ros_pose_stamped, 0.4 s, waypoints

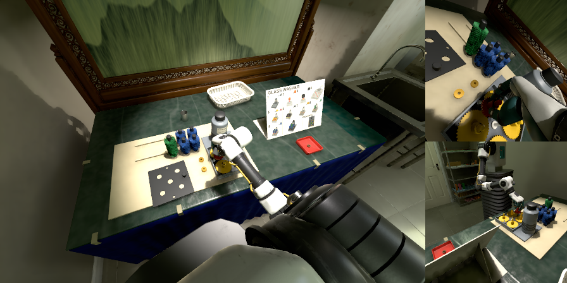R 447 -317 108, 0 0 -100, 100 9 0, 13, tips 15 32 124, 24 60 125, 6 61 125, -10 43 56, -22 42 51. Base. Head -32 49. Camera 63 -45 745, 55 -34 -76, -52 -85 0
pose: {position: {x: 0.4475, y: -0.3173, z: 0.1084}, orientation: {x: 0.673, y: 0.740, z: 0.001, w: 0.000}}
gripper: {position: 0.0132}
thumb: {thumb_x: 0.0153, thumb_y: 0.0324, thumb_z: 0.1238}
index: {index_x: 0.0235, index_y: 0.0602, index_z: 0.1251}
middle: {middle_x: 0.0062, middle_y: 0.0609, middle_z: 0.1248}
ring: {ring_x: -0.0099, ring_y: 0.0428, ring_z: 0.0557}
little: {little_x: -0.0219, little_y: 0.0418, little_z: 0.0509}
base: {forward: 0.0000, left: 0.0000, turn_left: 0.000}
head: {pan: -0.550, tilt: 0.851}

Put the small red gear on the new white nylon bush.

pose: {position: {x: 0.4330, y: -0.3758, z: 0.1027}, orientation: {x: 0.724, y: 0.689, z: 0.003, w: -0.001}}
gripper: {position: 0.0000}
thumb: {thumb_x: 0.0163, thumb_y: 0.0455, thumb_z: 0.1196}
index: {index_x: 0.0223, index_y: 0.0525, index_z: 0.1227}
middle: {middle_x: 0.0059, middle_y: 0.0553, middle_z: 0.1217}
ring: {ring_x: -0.0102, ring_y: 0.0424, ring_z: 0.0558}
little: {little_x: -0.0213, little_y: 0.0415, little_z: 0.0509}
base: {forward: 0.0000, left: 0.0001, turn_left: 0.000}
head: {pan: -0.548, tilt: 0.850}
